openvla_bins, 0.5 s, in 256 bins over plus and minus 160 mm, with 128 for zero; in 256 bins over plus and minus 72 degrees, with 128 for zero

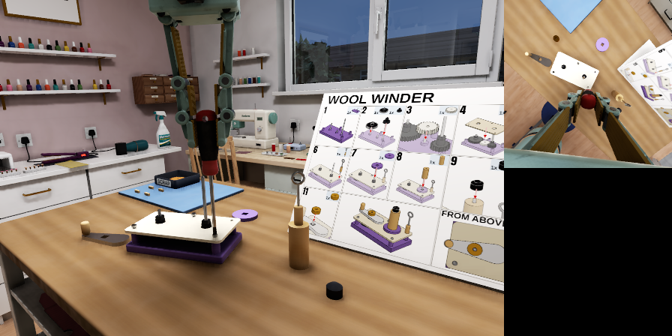R -69 -58 503, 5 97 22, 100 -4 -3, 31. Base. Camera 270, -4 -97 -22

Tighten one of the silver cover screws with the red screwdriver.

130 128 128 131 204 145 0 128 128 128
